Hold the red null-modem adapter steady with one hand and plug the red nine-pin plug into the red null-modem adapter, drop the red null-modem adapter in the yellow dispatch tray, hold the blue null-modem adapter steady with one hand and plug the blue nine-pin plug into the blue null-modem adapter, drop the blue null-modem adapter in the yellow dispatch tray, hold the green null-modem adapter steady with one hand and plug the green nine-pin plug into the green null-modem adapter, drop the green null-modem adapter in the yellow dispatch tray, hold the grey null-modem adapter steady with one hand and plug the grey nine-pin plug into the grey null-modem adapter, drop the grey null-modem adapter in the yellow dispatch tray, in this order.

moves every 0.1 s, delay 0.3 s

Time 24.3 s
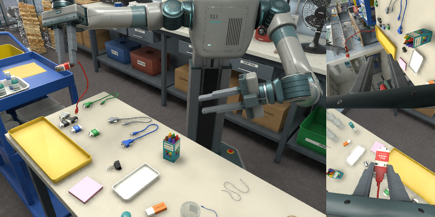C533 R421586447506583445406523524030e404576555 L529612427408534522530594482032e636623476

R433505499497528501500
R433505498496528501500
R434505498495527501500
R436507500495527501500
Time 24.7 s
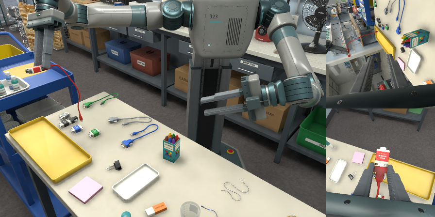C533 R400588446491583445417524550030e404574558 L530613427409534522530594482032e637624476

R440511502495527500500
R449520504496528500500
R459531507497528499500
R473545511499528498500
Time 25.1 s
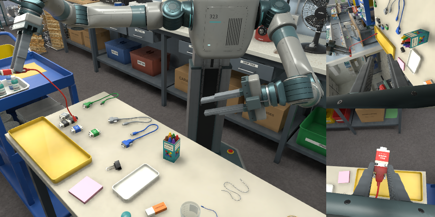C533 R379591445475581447435527571030e404575557 L530613427409534522530594482032e637623476

R485556515500527497500
R495565518501527496500
R500570521502527496500
R503573522502527496500
